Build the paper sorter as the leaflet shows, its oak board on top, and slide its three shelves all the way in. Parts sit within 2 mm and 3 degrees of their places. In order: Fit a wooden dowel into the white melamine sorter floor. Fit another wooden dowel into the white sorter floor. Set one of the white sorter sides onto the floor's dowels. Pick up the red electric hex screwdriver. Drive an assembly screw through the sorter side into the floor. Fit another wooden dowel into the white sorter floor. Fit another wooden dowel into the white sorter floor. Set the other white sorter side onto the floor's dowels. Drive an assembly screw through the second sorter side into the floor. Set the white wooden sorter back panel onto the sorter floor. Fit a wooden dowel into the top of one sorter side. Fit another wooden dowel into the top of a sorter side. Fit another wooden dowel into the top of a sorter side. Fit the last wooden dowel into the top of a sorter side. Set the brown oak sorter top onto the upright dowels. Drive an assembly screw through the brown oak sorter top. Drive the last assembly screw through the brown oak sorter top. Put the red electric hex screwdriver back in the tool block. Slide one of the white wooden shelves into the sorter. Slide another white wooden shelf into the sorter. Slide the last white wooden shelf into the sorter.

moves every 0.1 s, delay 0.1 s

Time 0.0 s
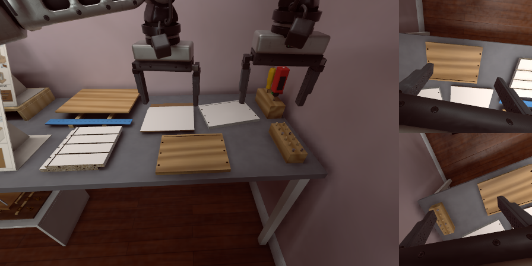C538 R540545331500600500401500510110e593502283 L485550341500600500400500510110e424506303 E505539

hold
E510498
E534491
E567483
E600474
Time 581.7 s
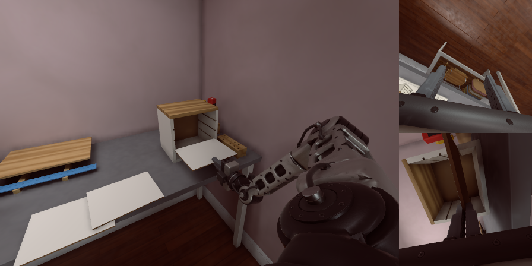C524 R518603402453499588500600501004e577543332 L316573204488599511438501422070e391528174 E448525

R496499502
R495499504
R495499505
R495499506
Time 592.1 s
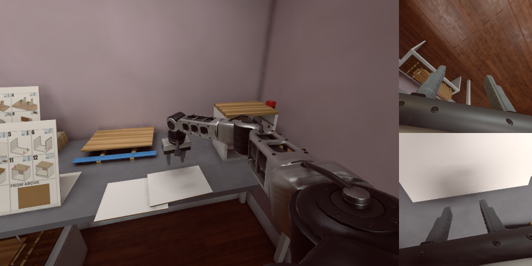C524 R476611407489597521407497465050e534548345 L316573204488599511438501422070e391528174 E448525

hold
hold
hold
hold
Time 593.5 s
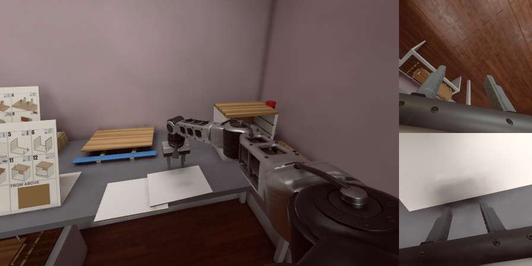C524 R476616409491598518405497470050e528550345 L316573204488599511438501422070e390528174 E448525

R500506499
R501502494
R503500490
R506500486
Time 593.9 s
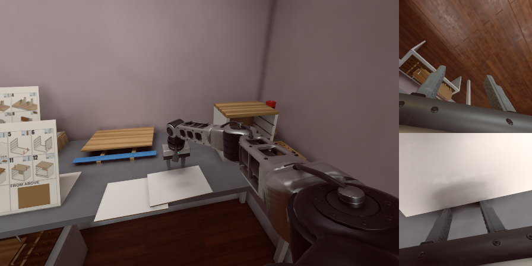C524 R476618407491598518405497470050e528551345 L316573204488599511438501422070e391528174 E448525

R506500485
R504500488
R502501492
R501501496
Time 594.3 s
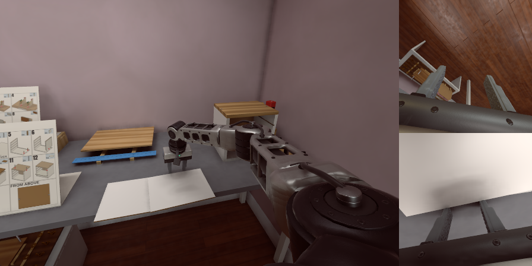C524 R478618402491598519405497470050e536551345 L316573204488599511438501422070e390528174 E448525

hold
hold
R500495501499500500480
R499490502
R497485502500499503500
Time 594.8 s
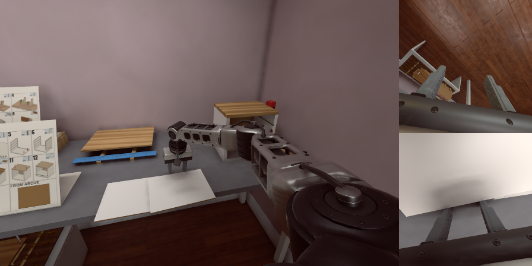C524 R478618401491598518405497470044e537551345 L316573204488599511438501422070e391528174 E448525

R494485501501498506500e508492501
R490488500502498512500
R484492498502497518500
R478494495501496524500
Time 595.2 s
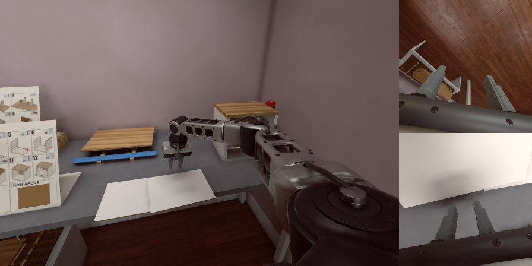C524 R475612402481596519406488468030e540548345 L316573204488599511438501422070e391528174 E448525

R472492493500497529500
R470490490499499530500
R469489488499501530500
R470489487498504530500
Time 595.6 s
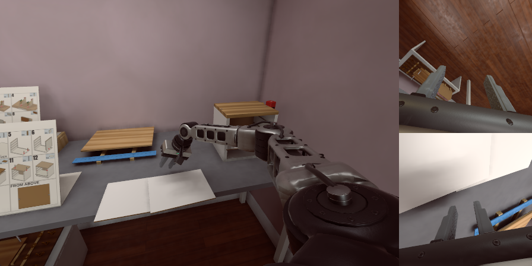C524 R464609399445581518419453464030e549551343 L316573204488599511438501422070e390528174 E448525

R473488487497506530500
R477487487496508529500
R481487487495510528500
R486487488495512527500
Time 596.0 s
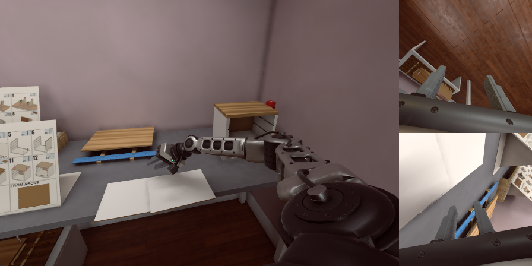C524 R452603393417551522445422472030e555557340 L316574204488599511438501422070e390528174 E448525

R491488489495515525500
R498490491495518523500
R505491492495520522500
R514494494496522520500
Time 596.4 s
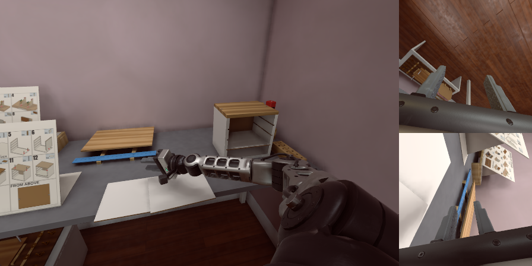C524 R448598389410520539473405487030e559571333 L316574204488599511438501422070e390528174 E448525

R522496495497525517500e504546458
R529498494497527514500e504539458
R535499491497528511500e503532459
R541500488498529507500e503527460
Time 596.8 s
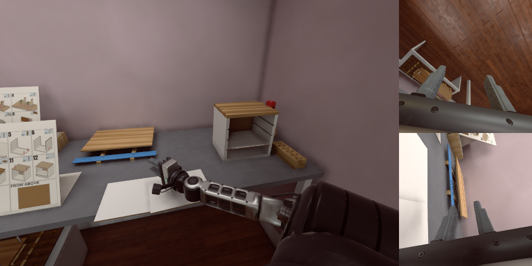C524 R457597386427502568496400498030e562590316 L316574204488599511438501422070e390528174 E448525

R545501484499529504500e503523460
R544504474499525502500e506518460
R540506464499520501500
R532511455500512500500
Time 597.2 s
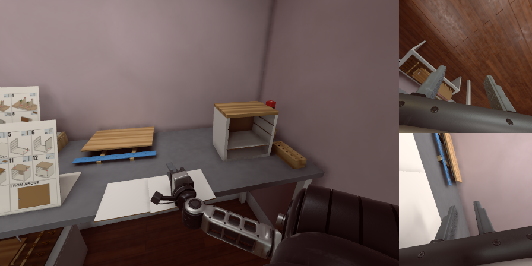C524 R476598378460501592502400502030e565599299 L316574204488599511438501422070e391528174 E448525

R523517448
R519522446
R518527450
R513531465e513494478
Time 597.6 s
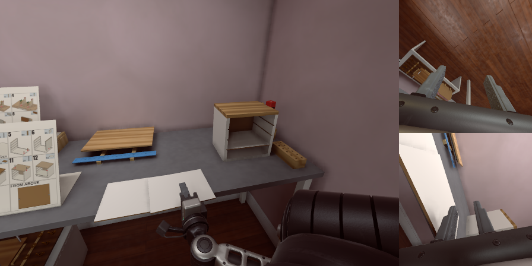C524 R488605357470501595502400502030e573600280 L316574204488599511438501422070e390528174 E448525

R507532482
R500523499
R497512508
R496504507
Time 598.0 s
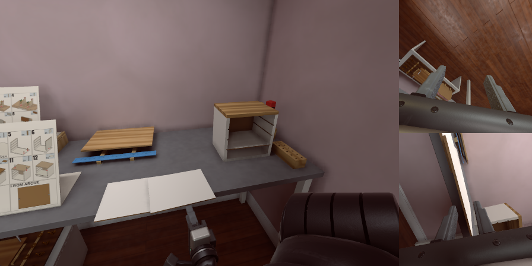C524 R493617349470501595502400501030e576599274 L316573204488599511438501422070e390528174 E448525

hold
hold
R500500500
R500500501
R498500505
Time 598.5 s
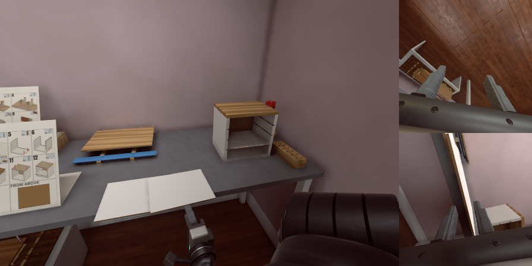C524 R492618350470501595503400501030e575599276 L316573204488599511438501422070e391528174 E448525

R496500510
R494501514
R494501517
R494500519
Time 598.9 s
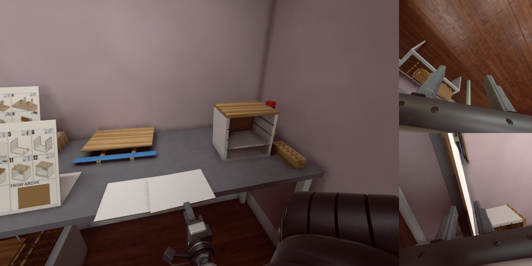C524 R490618354469501595503400501030e573600278 L316573204488599511438501422070e390528174 E448525

R494500519
R495500515500500501500
R497500510
R498501504500500500500
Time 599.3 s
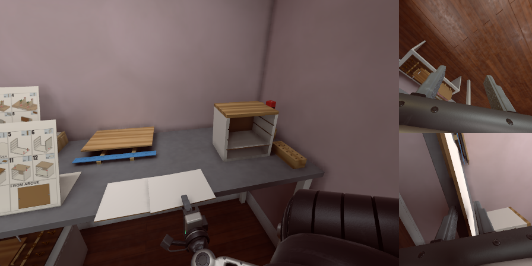C524 R488618362470500595503400501030e569602282 L316573204488599511438501422070e391528174 E448525

R499500501
hold
hold
R500500500500500500470
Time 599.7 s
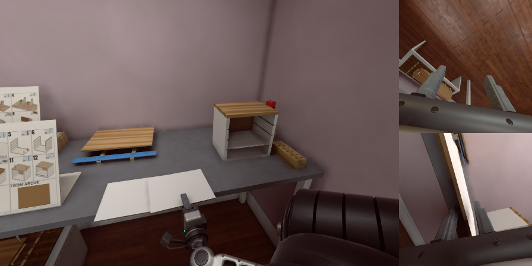C524 R488618363470500595503400501030e569602283 L316573204488599511438501422070e390528174 E448525

hold
hold
hold
hold
R500496500
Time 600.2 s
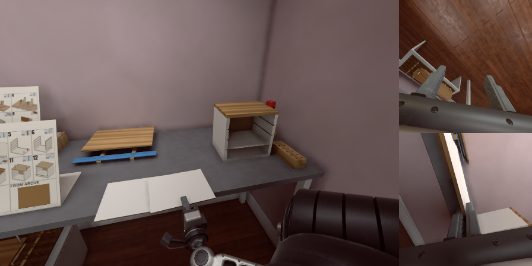C524 R488618363470500595503400501004e569602283 L316573204488599511438501422070e390528174 E448525

R500491500
R500481500
R500474500
R500469500e505496505
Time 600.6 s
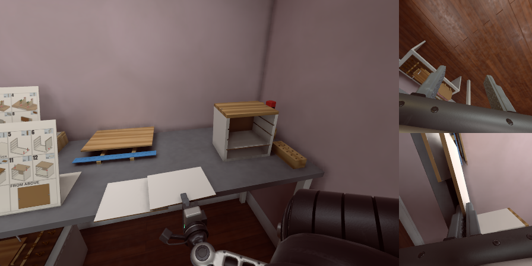C524 R488613363470501595503400502004e570602282 L316573204488599511438501422070e391528174 E448525

R501467500e506495507
R503465501e506494507
R508463502501501500500e508493507
R521463505
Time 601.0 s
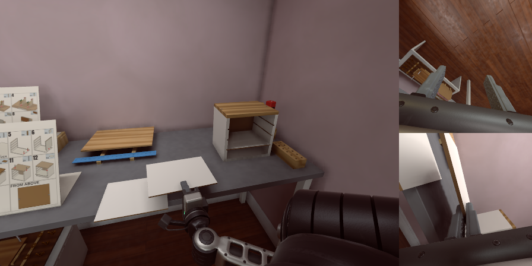C524 R489599363470501595503400502004e572600285 L316574204488599511438501422070e391528174 E448525

R535466508502502500500
R547472510502502500500
R555477512501502500500
R559483513501502500500
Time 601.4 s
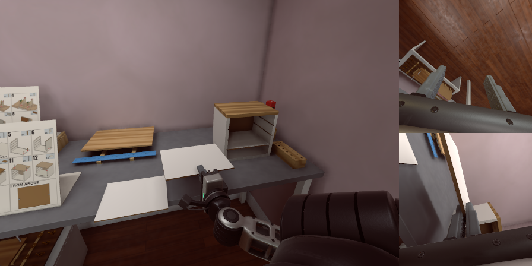C524 R505586366472500596502400501004e584590286 L316574204488599511438501422070e391528174 E448525

R560487514501503500500
R562491516501503499500e517479459
R562494517501503499500e508489456
R563498517501503500500e503493463
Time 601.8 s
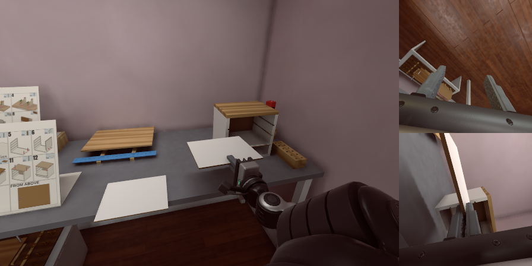C524 R531581373474501597501400501004e598574273 L316574204488599511438501422070e391528174 E448525

R562500517501503500500e498499472
R561504519501503499500
R558509521501503499500
R548514522
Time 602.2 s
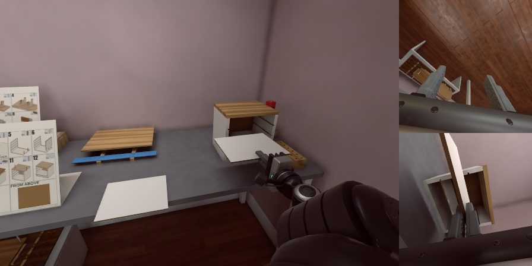C524 R557582380477500597500400500004e598573261 L316574204488599511438501422070e390528174 E448525

R536518520501502500500
R521516516
R508512511
R501506505500501500500
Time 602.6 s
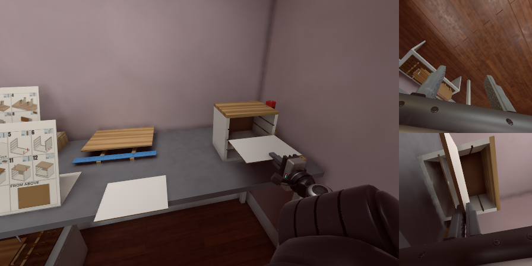C524 R571589388479500598500400500004e588587262 L316573204488599511438501422070e390528174 E448525

R500502501
hold
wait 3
R499498500
hold
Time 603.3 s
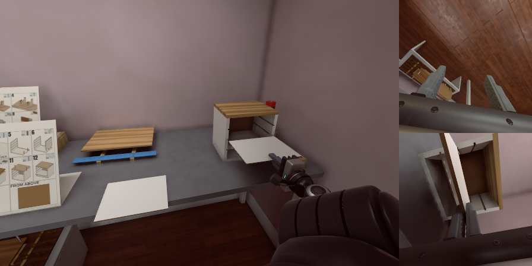C524 R571590389479500598500400500004e587588263 L316574204488599511438501422070e390528174 E448525

hold
hold
R499499502501502500500
R498499505501504500500
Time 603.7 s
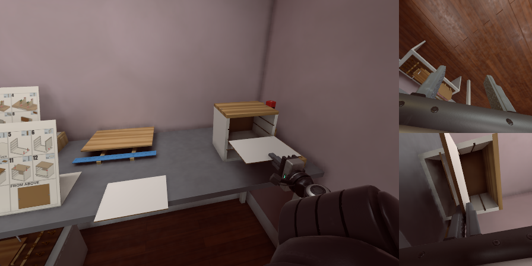C524 R571590389480500598500400500004e588588263 L316574204488599511438501422070e390528174 E448525

R497499506
R497499506500502500500
R497500504
R497499503501501500500
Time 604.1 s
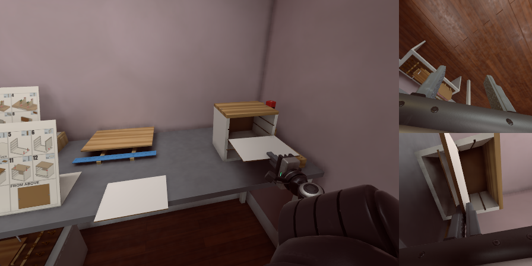C524 R570590391484500599500400500004e590585266 L316574204488599511438501422070e390528174 E448525

R497499501
R497498500
R498497500
R499497500
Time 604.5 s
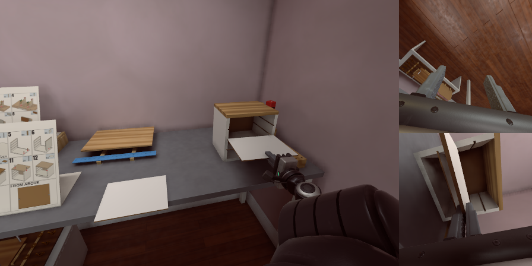C524 R569590392485500599500400500004e591585267 L316574204488599511438501422070e390528174 E448525

R499498500
R499501500501500501500
R499503500
R500503500
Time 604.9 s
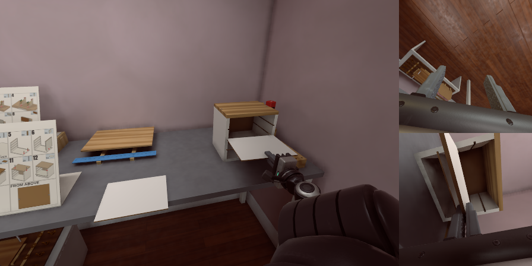C524 R568590392485500599500400500004e591584267 L316574204488599511438501422070e390528174 E448525

R500500500
R499498500
R498497501500499499500
R498498501500498500500
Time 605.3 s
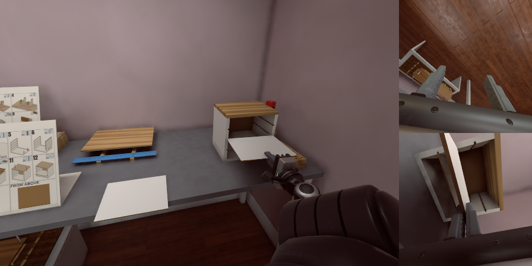C524 R568590392485500599500400500004e590586267 L316574204488599511438501422070e390528174 E448525

R499499501500498500500
R499499501501498500500
R499498501501498499500
R499497501
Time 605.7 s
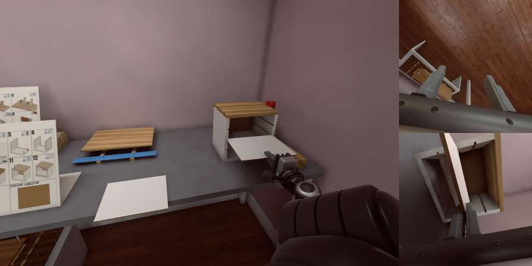C524 R568590392483500599500400500004e590585267 L316573204488599511438501422070e390528174 E448525

R499498501500498500500
R499500500500498501500
R498502500500498502500
R498502501500498502500
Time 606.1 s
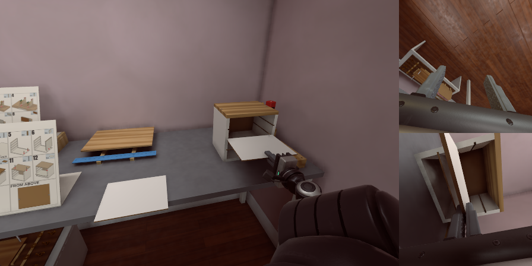C524 R568590393483500598500400500004e590585267 L316573204488599511438501422070e390528174 E448525

R498500501
R498498500500499499500
R498497500
R499497501501498498500
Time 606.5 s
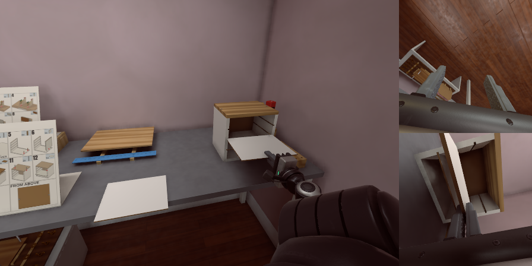C524 R568590393483500599500400500004e590586267 L316573204488599511438501422070e390528174 E448525

R499498502501498499500
R500500502501498501500
R500500503501498501500
R501499504
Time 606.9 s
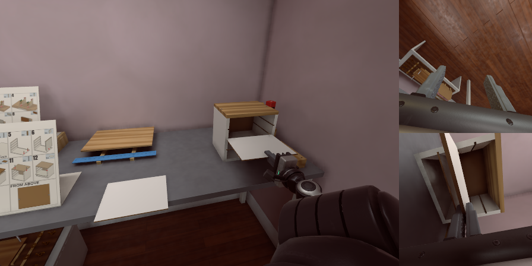C524 R569590394481500598500400500004e590586268 L316573204488599511438501422070e390528174 E448525

R500498505500499500500
R500499507
R499499508
R499499508
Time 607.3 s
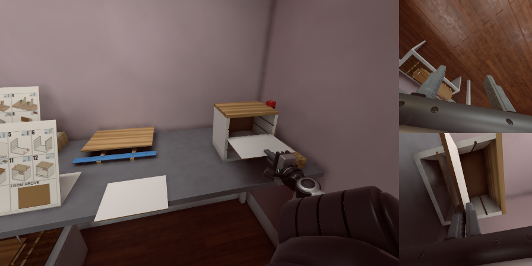C524 R569590396480500598500400500004e589587270 L316574204488599511438501422070e390528174 E448525

hold
hold
hold
hold
R499499503
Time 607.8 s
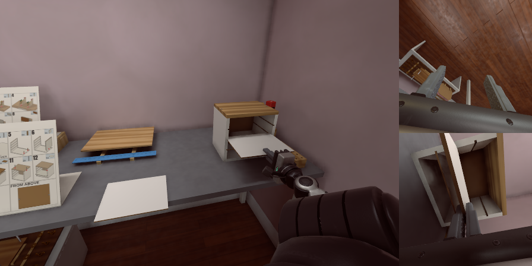C524 R569590398480500598500400500004e589587272 L316574204488599511438501422070e390528174 E448525

R498499507
R496499514
R495499520
R494499526
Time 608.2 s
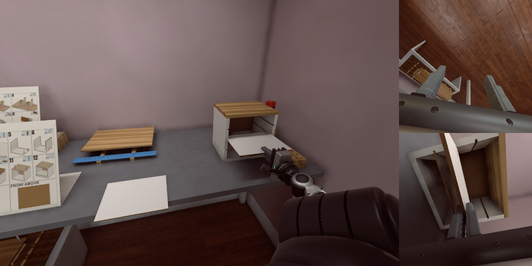C524 R568590402480500598500400500004e589587276 L316574204488599511438501422070e390528174 E448525

R494499530
R493499531
R493499531
R493499531
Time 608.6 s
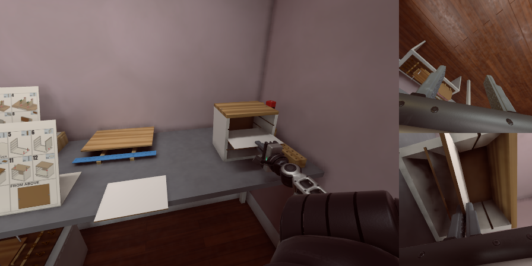C524 R565590415480500598500400500004e587586288 L316574204488599511438501422070e390528174 E448525

R493499531
R493499527
R494499522
R496499517
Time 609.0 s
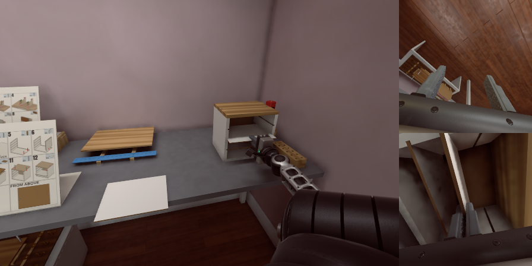C524 R562590428480500598500400500004e580588301 L316573204488599511438501422070e390528174 E448525

R496499513
R497499510
R497499508
R498499506
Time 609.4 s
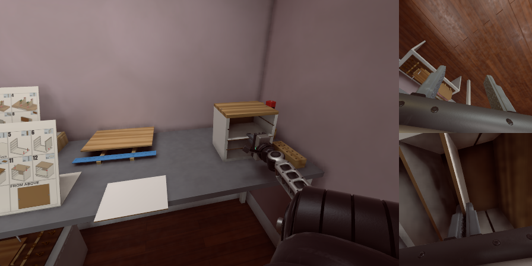C524 R561590433480500598500400500004e575588307 L316573204488599511438501422070e390528174 E448525

R498499504
hold
hold
R499499500
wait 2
R499499499
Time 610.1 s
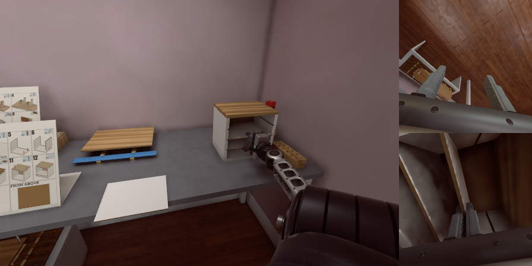C524 R561590435480500598500400500004e573588309 L316573204488599511438501422070e390528174 E448525

R500499497
hold
R500499496
hold
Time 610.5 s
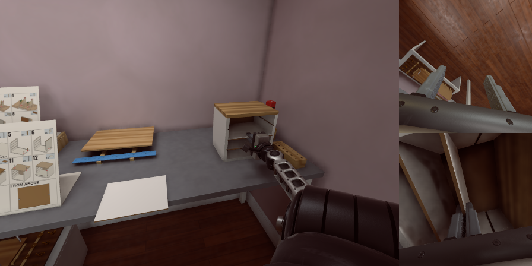C524 R561590435480500598500400500004e573588308 L316573204488599511438501422070e390528174 E448525

hold
hold
R499499501
R499499502
R499499503
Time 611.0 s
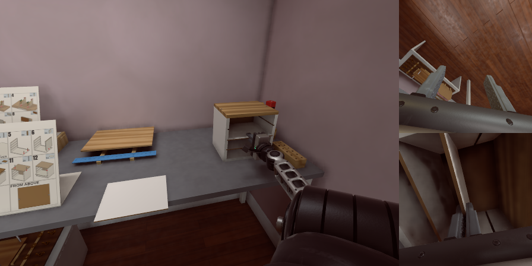C524 R561590434480500598500400500004e574588308 L316573204488599511438501422070e390528174 E448525

R499499503
hold
R499499500
hold
